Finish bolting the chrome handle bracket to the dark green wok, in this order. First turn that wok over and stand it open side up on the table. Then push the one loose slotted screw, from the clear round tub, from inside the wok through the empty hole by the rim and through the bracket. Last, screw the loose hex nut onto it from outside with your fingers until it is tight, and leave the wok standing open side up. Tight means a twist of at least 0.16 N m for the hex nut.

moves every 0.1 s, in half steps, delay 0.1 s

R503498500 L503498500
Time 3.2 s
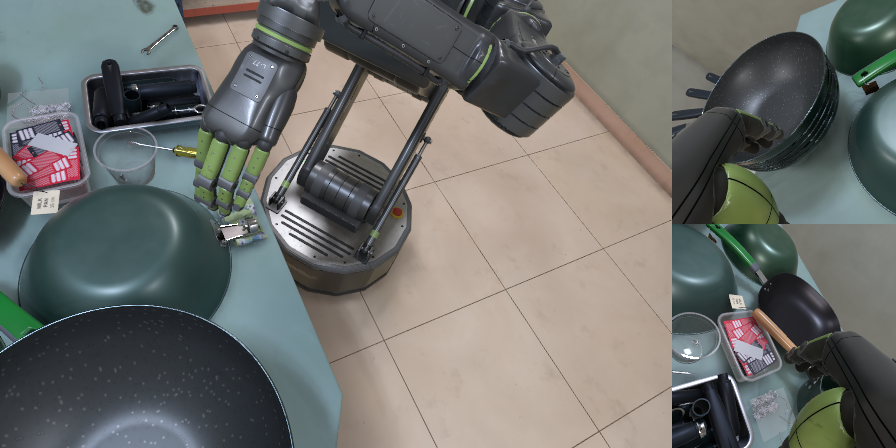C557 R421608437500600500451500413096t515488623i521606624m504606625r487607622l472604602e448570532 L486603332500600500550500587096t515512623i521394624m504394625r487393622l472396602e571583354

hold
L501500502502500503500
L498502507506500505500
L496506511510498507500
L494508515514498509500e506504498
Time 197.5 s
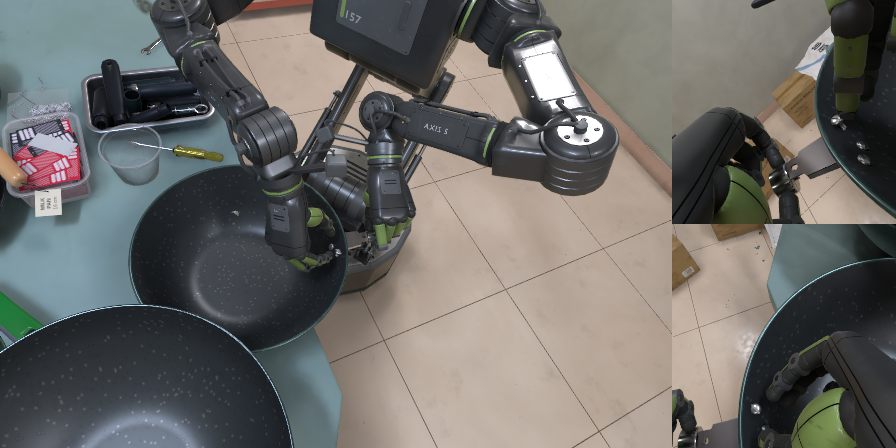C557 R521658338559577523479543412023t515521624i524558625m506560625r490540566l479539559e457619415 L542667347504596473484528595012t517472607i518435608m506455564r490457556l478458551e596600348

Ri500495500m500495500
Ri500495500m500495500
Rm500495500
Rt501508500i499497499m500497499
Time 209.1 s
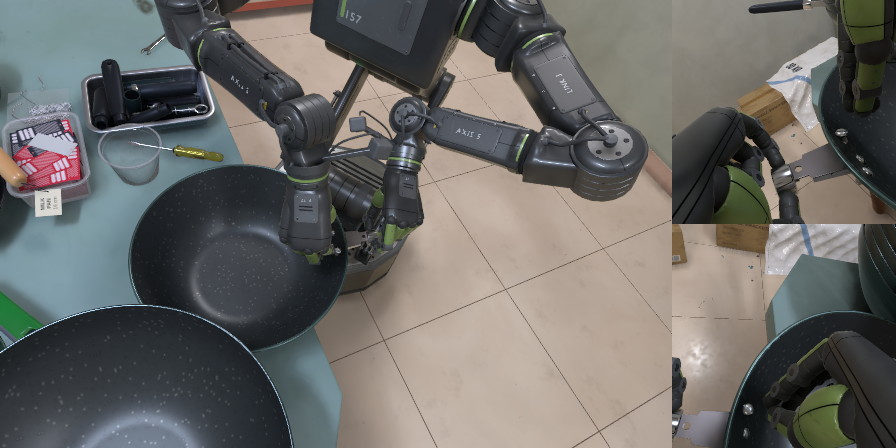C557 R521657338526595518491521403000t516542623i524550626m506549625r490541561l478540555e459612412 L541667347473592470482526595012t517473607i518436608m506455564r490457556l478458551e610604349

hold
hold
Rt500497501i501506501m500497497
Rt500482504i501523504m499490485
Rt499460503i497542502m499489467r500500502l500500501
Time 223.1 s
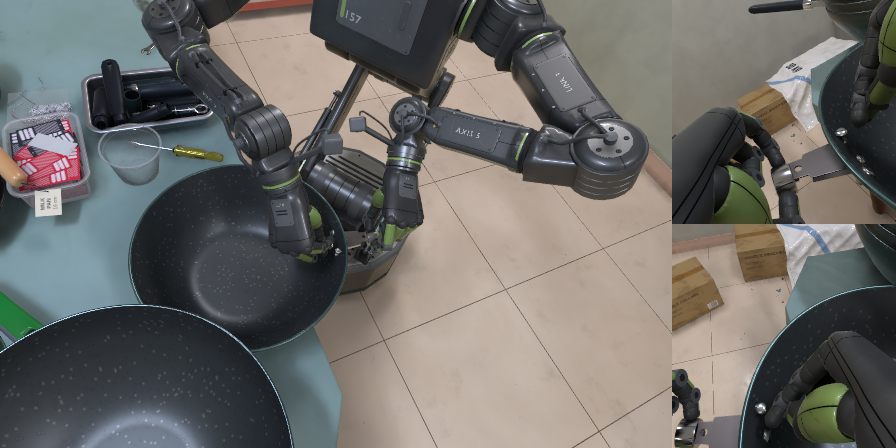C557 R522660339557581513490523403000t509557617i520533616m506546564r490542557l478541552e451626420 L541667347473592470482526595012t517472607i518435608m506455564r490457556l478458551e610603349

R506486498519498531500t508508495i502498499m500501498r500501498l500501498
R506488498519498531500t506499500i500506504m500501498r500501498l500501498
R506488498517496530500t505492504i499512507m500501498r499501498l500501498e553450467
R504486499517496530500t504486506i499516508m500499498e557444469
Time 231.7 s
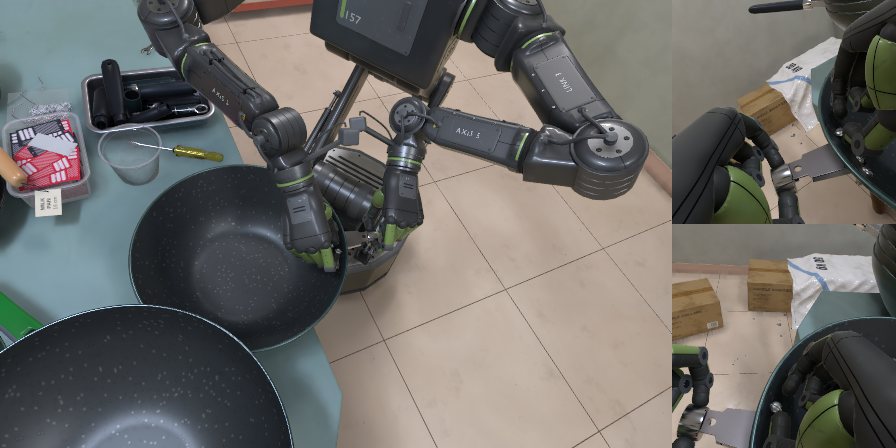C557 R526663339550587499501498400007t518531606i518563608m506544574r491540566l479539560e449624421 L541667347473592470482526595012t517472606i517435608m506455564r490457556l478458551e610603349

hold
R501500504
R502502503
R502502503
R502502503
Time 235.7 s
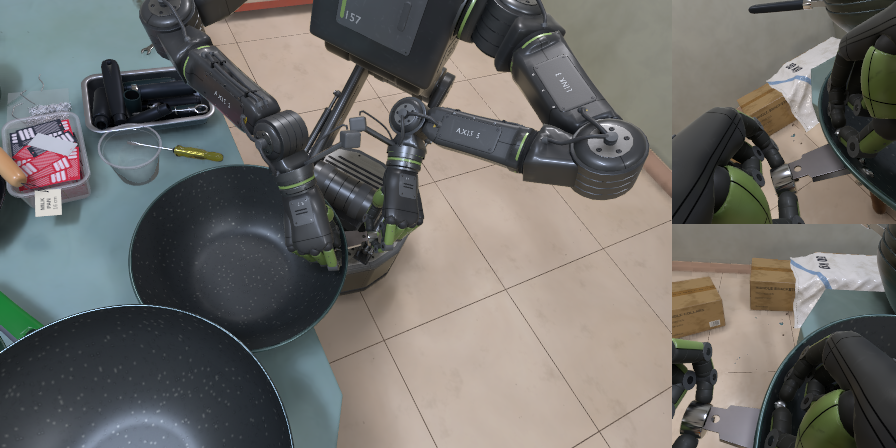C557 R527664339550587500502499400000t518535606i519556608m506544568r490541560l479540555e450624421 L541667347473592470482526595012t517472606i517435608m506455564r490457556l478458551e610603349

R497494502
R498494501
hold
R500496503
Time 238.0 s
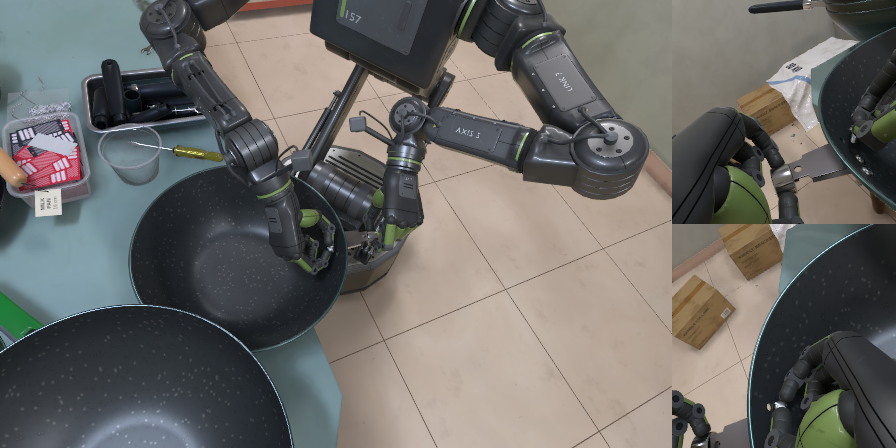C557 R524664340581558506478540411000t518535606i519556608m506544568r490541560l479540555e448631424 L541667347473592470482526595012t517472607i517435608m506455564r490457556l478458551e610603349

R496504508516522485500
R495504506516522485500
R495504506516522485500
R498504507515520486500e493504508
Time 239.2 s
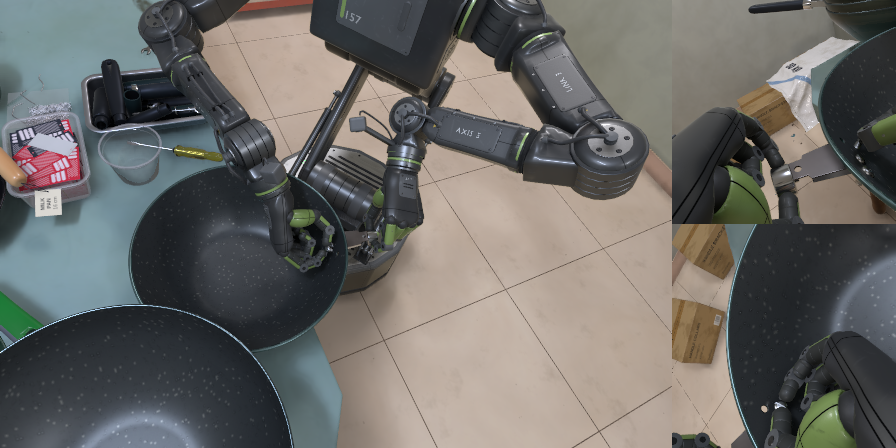C557 R523666340592538489466562430000t518535606i519556608m506544568r490541560l479540555e446634428 L541667347473592470482526595012t517472607i517435608m506455564r490457556l478458551e610603349

R504496502494516485500
R506496501492516483500
R503496500492518483500
R504496502494518485500
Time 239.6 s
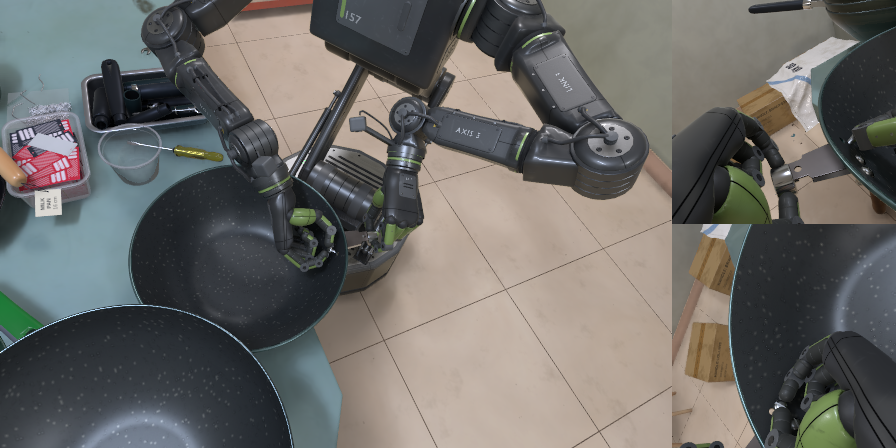C557 R524665339593527476464563431000t518535606i519556608m506544568r490541560l479540555e446640432 L541667347473592470482526595012t517472607i517435608m506455564r490457556l478458551e610603349

R504496502493514488500
R503496500494508492500
R501498502498504497500
hold
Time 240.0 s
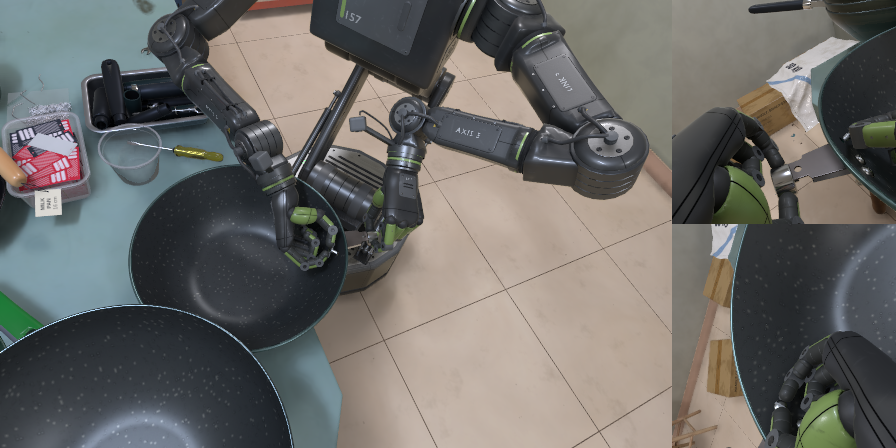C557 R524664339592518466462562431000t518535606i519556608m506544568r490541560l479540555e446646435 L541667347473592470482526595012t517472607i517435608m506455564r490457556l478458551e610603349

hold
R502498499
R502500499
R500500500 Lt499498498
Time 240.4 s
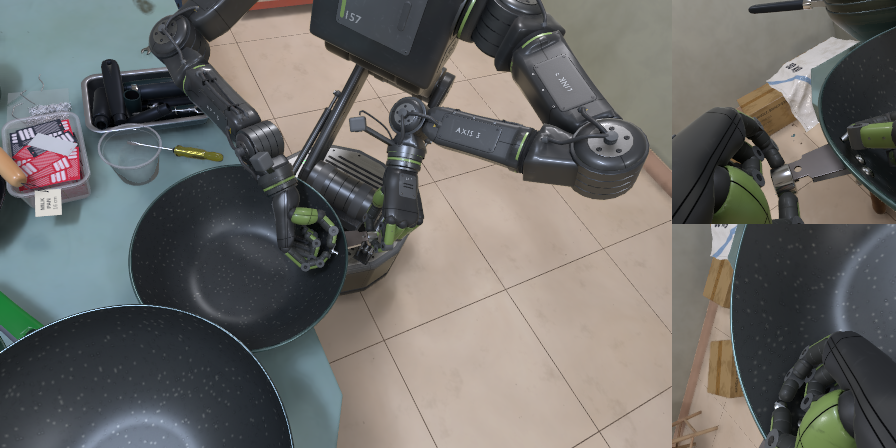C557 R525665338592518466462563432000t518535606i519556608m506544568r490541560l479540555e447646435 L541667347473592470482526595012t517472607i517435608m506455564r490457556l478458551e610603349

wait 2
R501498502
hold
R502500503
R502500503
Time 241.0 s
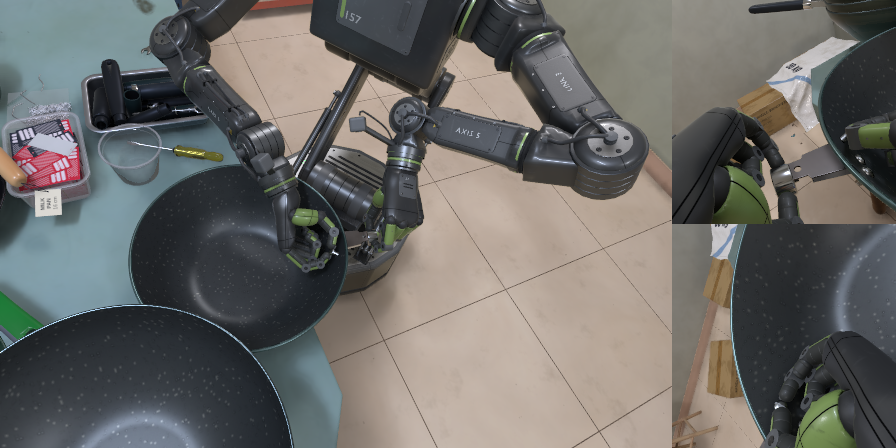C557 R525665338592518466462563432000t518535606i519556608m506544568r490541560l479540555e447646435 L541667347473592470482526595012t517472606i517435608m506455564r490457556l478458551e610603349

hold
R504500502
Re499492496
hold
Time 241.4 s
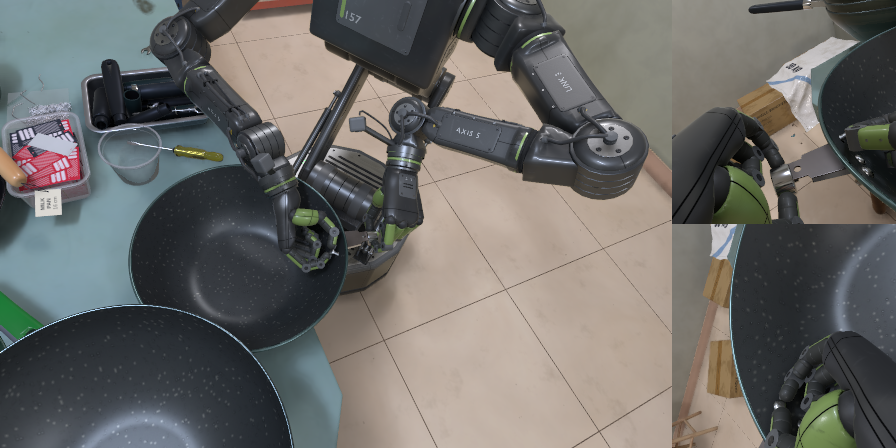C557 R525665338592518466462563432000t518535606i519556608m506544568r490541560l479540555e447647435 L541667347473592470482526595012t517472606i517435608m506455564r490457556l478458551e610603349

R501498502
hold
hold
hold
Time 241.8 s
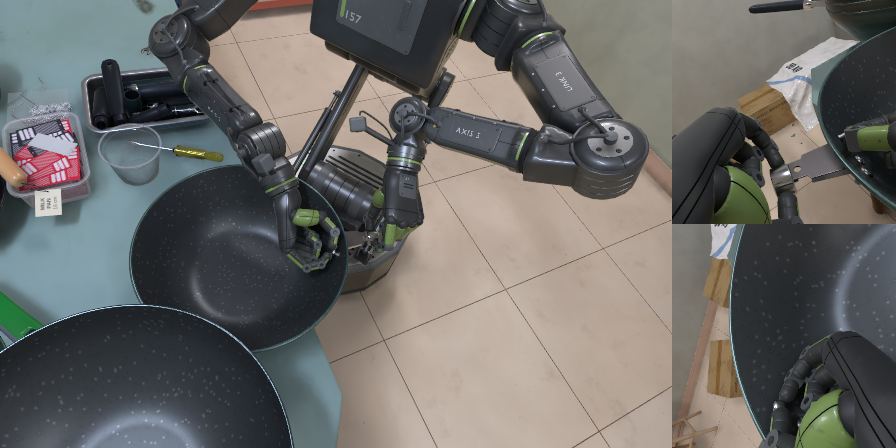C557 R526665338592518466462563432000t518535606i519556607m506544568r490541560l479540555e447645435 L541667347473592470482526595012t516472606i517435608m506455564r490457556l478458551e610603349

R498496501
R497496502
R496496501
hold
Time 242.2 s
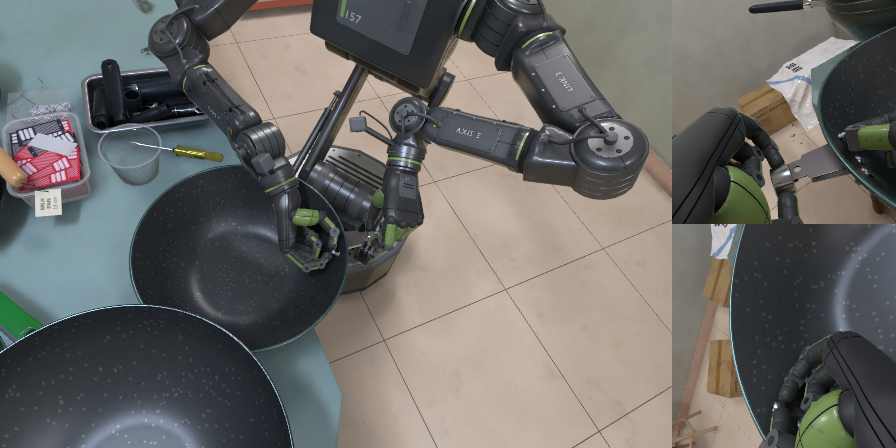C557 R525665338592518466462563432000t518535606i519556608m506544568r490541560l479540555e447645435 L541667347473592470482526595012t516472606i517435608m506455564r490457556l478458551e610603349

hold
hold
R499498506
hold
R498500507
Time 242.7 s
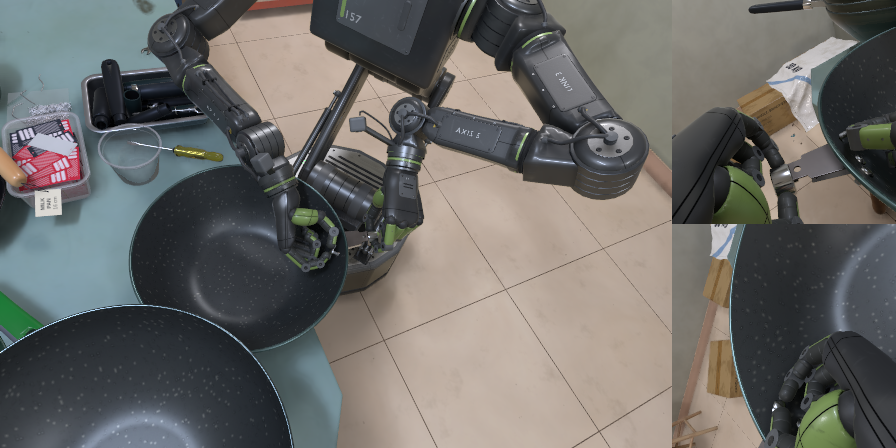C557 R525665339592518466462563432000t518535606i519556608m506544568r490541560l479540555e447645435 L541667347473592470482526595012t516472606i517435608m506455564r490457556l478458551e610603349

R498500507
hold
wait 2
R502498503
hold
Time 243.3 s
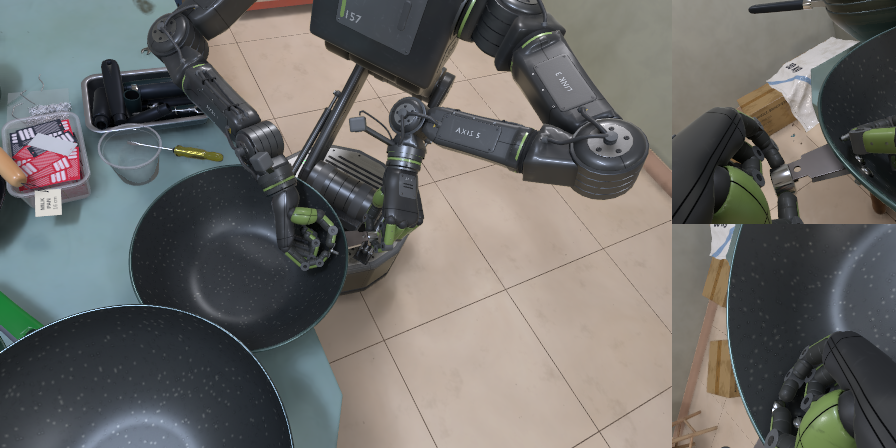C557 R525665339592518466462563432000t518535606i519556608m506544568r490541560l479540555e446645436 L541667347473592470482526595012t516472606i517435608m506455564r490457556l478458551e610603349

hold
R501498502
hold
R502498503
hold
R501498502
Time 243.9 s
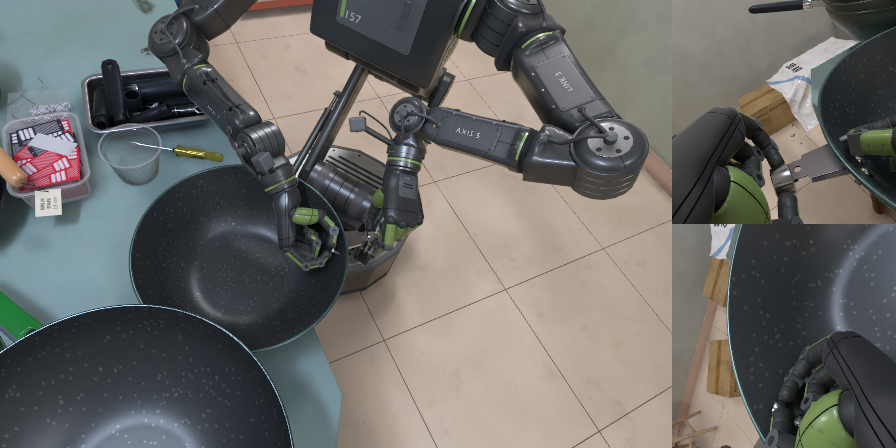C557 R525666339592518466462563432000t518535606i519556608m506544568r490541560l479540555e447646436 L541667347473592470482526595012t516472606i517435608m506455564r490457556l478458551e610603349

hold
hold
R498498501504496502500
R497498500505490504500
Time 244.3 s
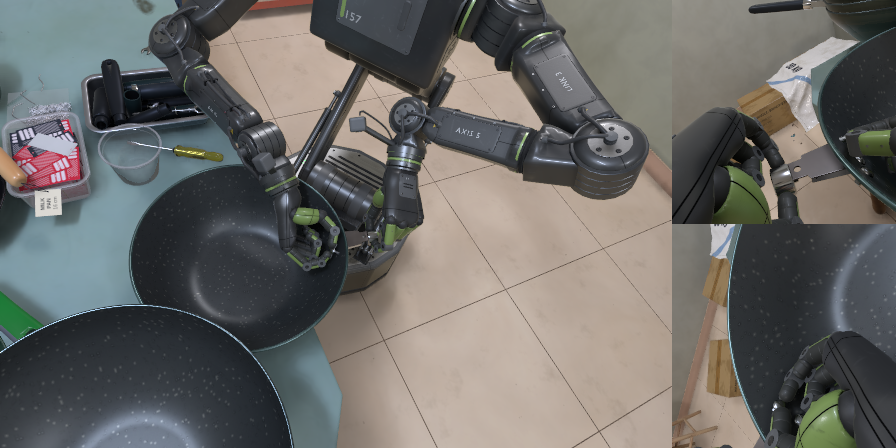C557 R526666339592518466462563432000t518535606i519556608m506544568r490541560l479540555e447646436 L541667347473592470482526595012t516472606i517435608m506455564r490457556l478458551e610603349

R499496498505490504500
R499496498505490504500
R498498501506490505500 Lt501498499
R497498500506490505500
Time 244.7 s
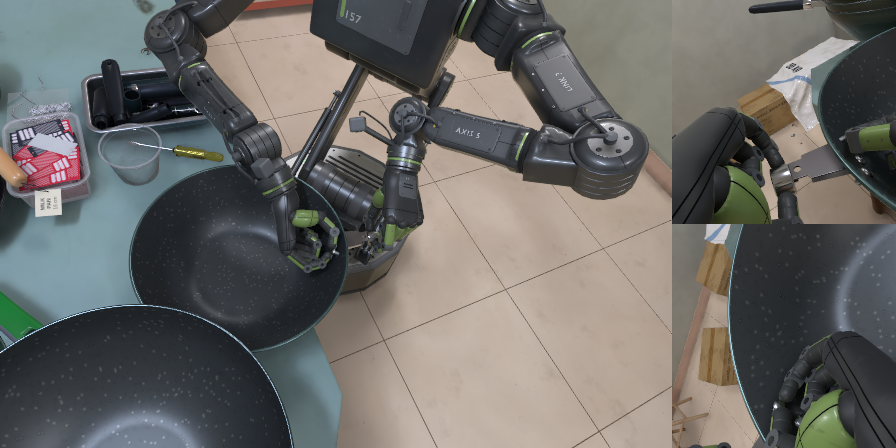C557 R526666339594523475466565432000t518535606i519556608m506544568r490541560l479540555e446640432 L541667347473592470482526595012t516472606i517435608m506455564r490457556l478458551e610603349

R499496498505490504500
R500496500504490505500
Ri500498499
R500498503
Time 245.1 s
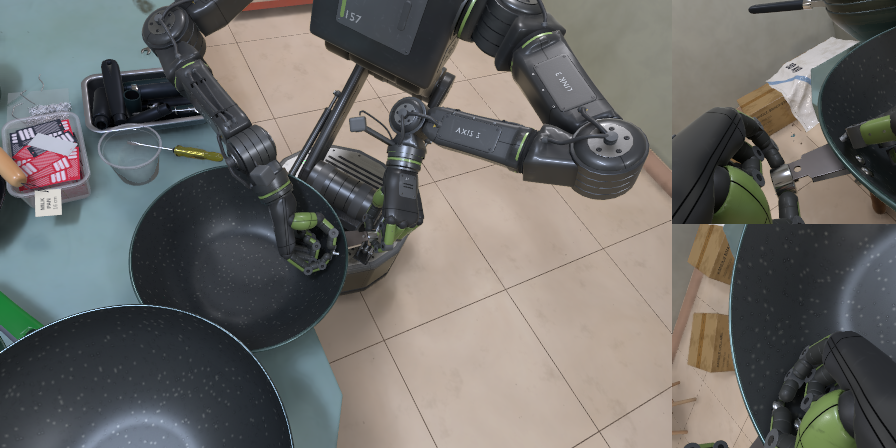C557 R526666339595526482469566432000t518535606i519556608m506544568r490541560l479540555e447638430 L541667347473592470482526595012t517472606i517435608m506455564r490457556l478458551e610603349

hold
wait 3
R501498502
R502498503
hold
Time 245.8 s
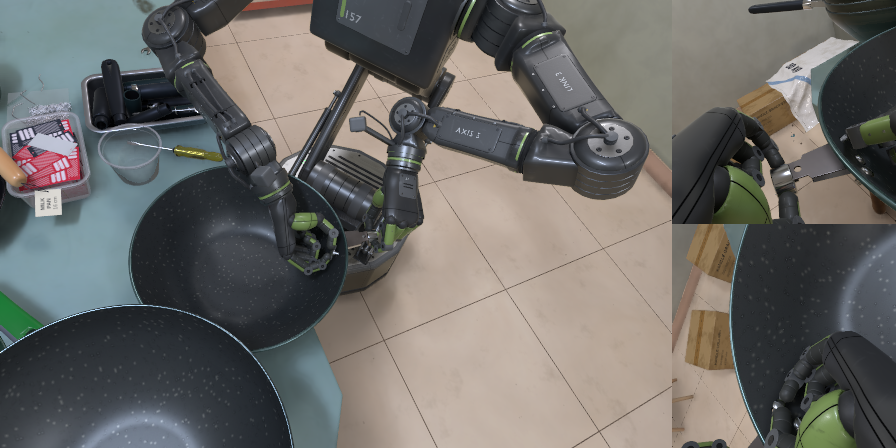C557 R526666339595527483469566432000t518535606i519556608m506544568r490541560l479540555e447638430 L541667347473592470482526595012t517472607i517435608m506455564r490457556l478458551e610603349

hold
R501500502
hold
hold
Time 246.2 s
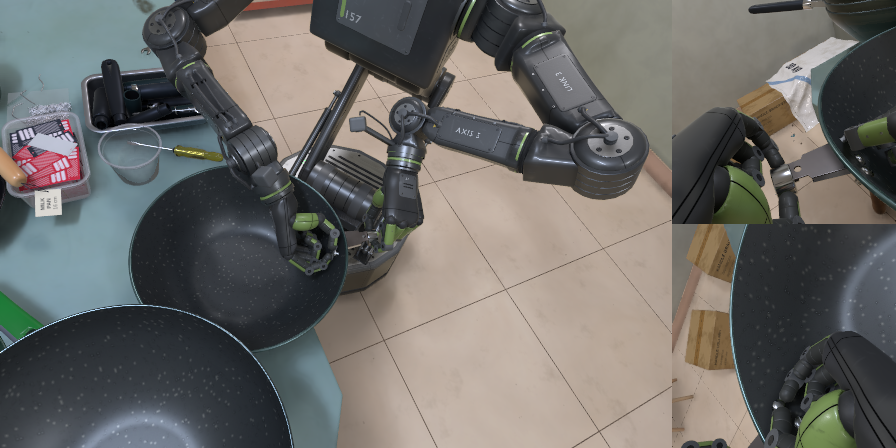C557 R526666339595527483469566432000t518535606i519556608m506544568r490541560l479540555e447638430 L541667347473592470482526595012t517472607i517435608m506455564r490457556l478458551e610603349

hold
R501498504
R502498503
R502498503
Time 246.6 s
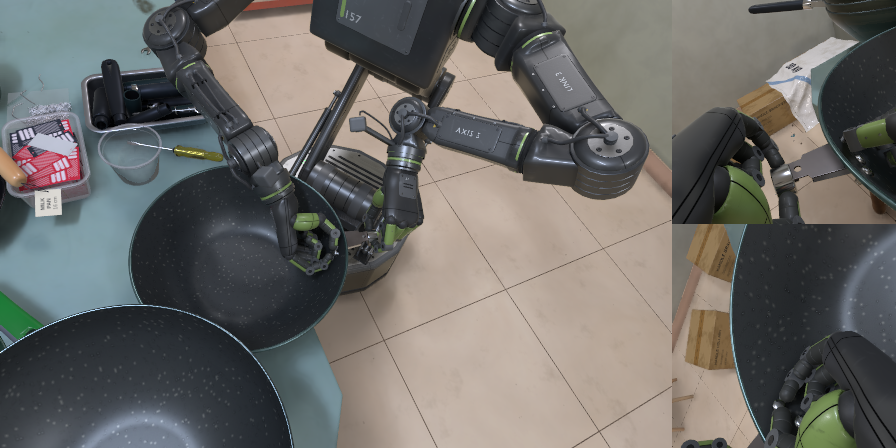C557 R526666339595527483469566432000t518535606i519556608m506544568r490541560l479540555e447638430 L541667347473592470482526595012t517472607i517435608m506455564r490457556l478458551e610603349

R502498503
R502498503
R502500503
R501498502
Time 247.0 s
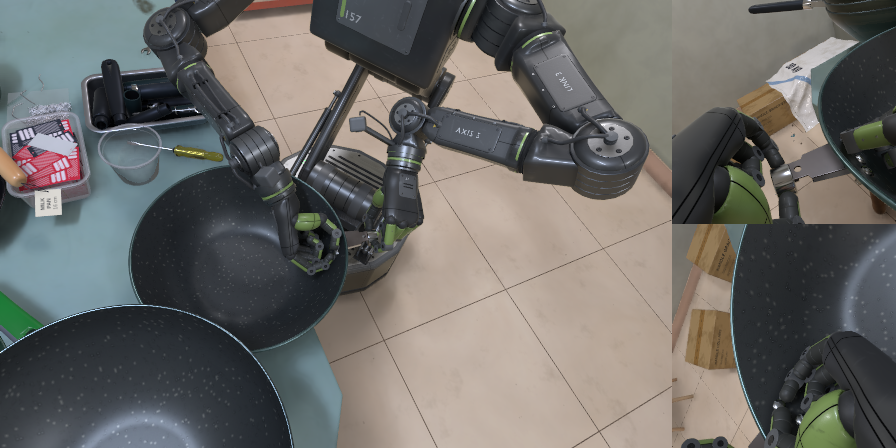C557 R527666339595527483469566432000t518535606i519556608m506544568r490541560l479540555e447638430 L541667347473592470482526595012t517472607i517435608m506455564r490457556l478458551e610603349

hold
hold
R500498503
R500498503500498500500
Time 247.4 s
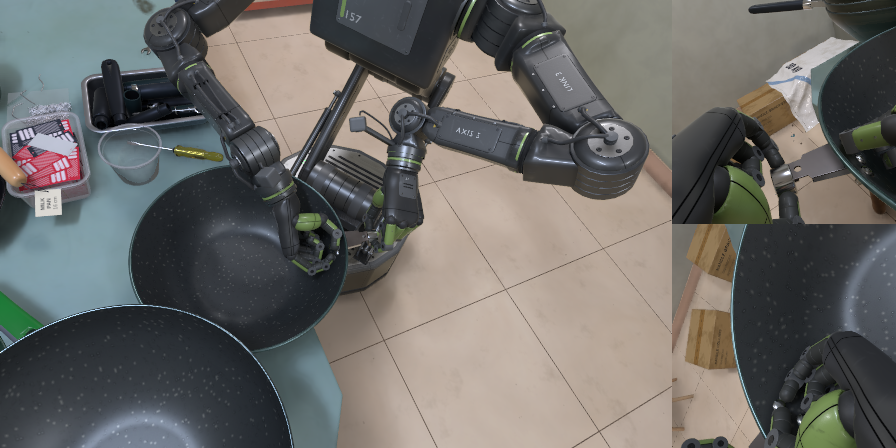C557 R527666339595527483469566432000t518535606i519556608m506544568r490541560l479540555e447639429 L541667347473592470482526595012t517472607i517435608m506455564r490457556l478458551e610603349

R500498503502494506500
R500496500504492512500
R500496500504490515500
R500496500504490515500
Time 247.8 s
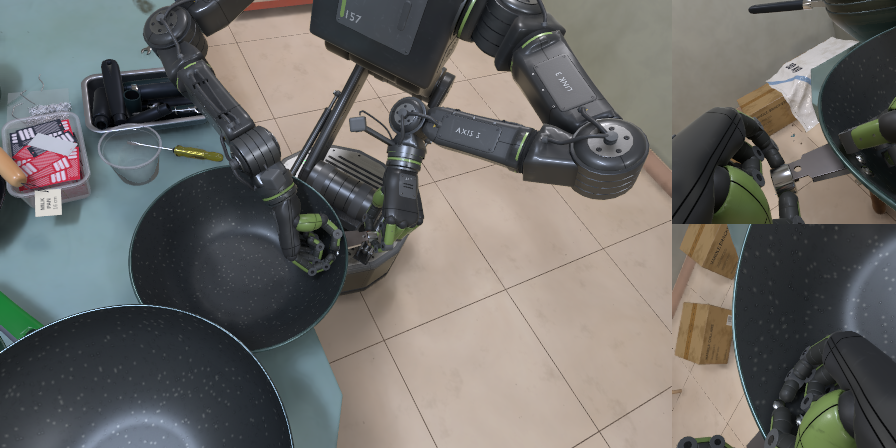C557 R527667339594532488468566432000t518535606i519556608m506544568r490541560l479540555e448637428 L541667347473592470482526595012t517472607i517435608m506455564r490457556l478458551e610603349

R500496500505490514500
R500498500505492514500
R501496502504492515500
R498496501504490515500
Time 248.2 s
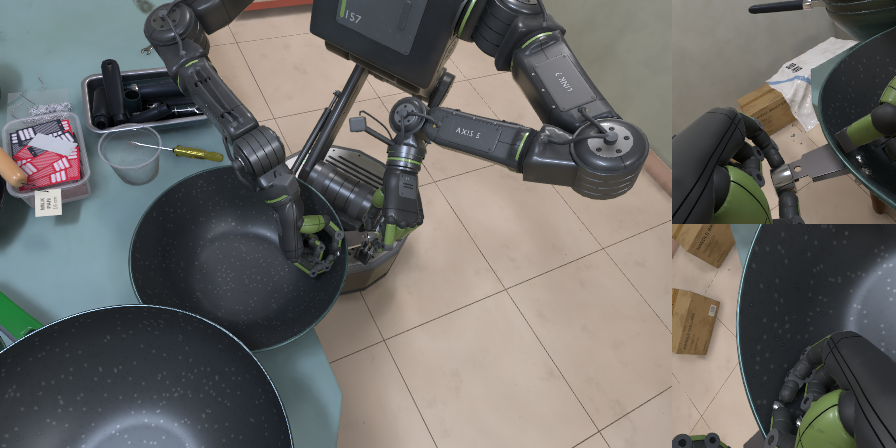C557 R527667339590543496466565432000t518535606i519556608m506544568r490541560l479540555e450632424 L541667347473592470482526595012t517472607i517435608m506455564r490457556l478458551e610603349

hold
hold
R500498503
hold
